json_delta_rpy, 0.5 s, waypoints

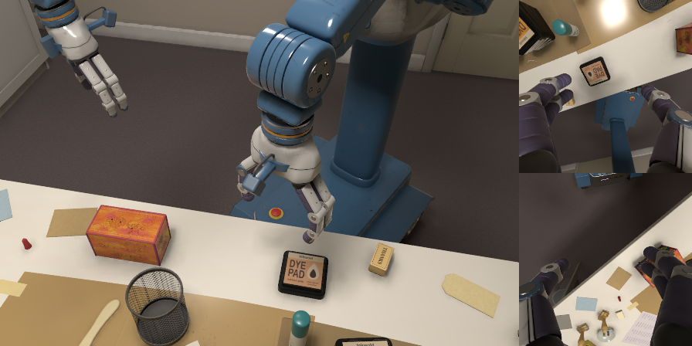R 655 -187 195, -12 12 -98, 14 99 10, 99, tips 0 -58 146, 12 57 147, -12 57 147. L 654 229 193, 0 1 -100, 8 -100 -1, 93, tips 0 58 146, 12 -52 147, -12 -52 147. Camera 985 462 684, -54 -44 -72, -65 76 1

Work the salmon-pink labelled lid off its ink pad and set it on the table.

{"right": {"position": {"x": 3.2, "y": 54.4, "z": 0.8}, "rotation": {"roll": 8.7, "pitch": 10.7, "yaw": -9.9}, "grip": 0.67, "thumb": {"thumb_x": 0.0, "thumb_y": 0.8, "thumb_z": 0.5}, "index": {"index_x": 0.0, "index_y": -2.6, "index_z": 0.3}, "middle": {"middle_x": 0.0, "middle_y": -2.6, "middle_z": 0.3}}, "left": {"position": {"x": -8.8, "y": 6.8, "z": -10.7}, "rotation": {"roll": -0.1, "pitch": 0.3, "yaw": 6.8}, "grip": 0.52, "thumb": {"thumb_x": 0.0, "thumb_y": -15.1, "thumb_z": 0.0}, "index": {"index_x": 0.0, "index_y": 15.4, "index_z": 0.0}, "middle": {"middle_x": 0.0, "middle_y": 15.4, "middle_z": 0.0}}}
